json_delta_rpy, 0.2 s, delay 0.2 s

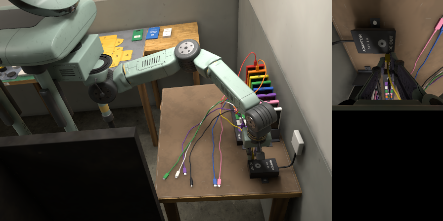R 800 -144 830, -3 24 -97, -99 -13 -1, 12. Base. Camera 720 -829 1665, -22 72 -66, 97 17 -15

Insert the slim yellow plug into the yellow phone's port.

{"arm": {"position": {"x": -0.4, "y": 4.5, "z": 5.2}, "grip": 0.00}}
